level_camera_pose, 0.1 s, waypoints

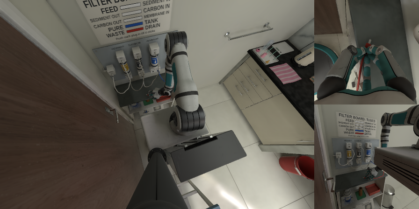R -66 960 477, -64 74 20, 55 26 79, 9, tips 0 -11 147, 11 -4 146, 7 9 146, -7 13 147, -13 -6 147. Base. Camera 1013, 0 93 36, 100 0 0
R484740369436574520555526579009t500500500i500500500m500500500r500500500l500500500 B500500500

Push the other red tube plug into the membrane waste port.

R493740365436574520555527579000t500505497i492502496m495493496r504491495l508504496
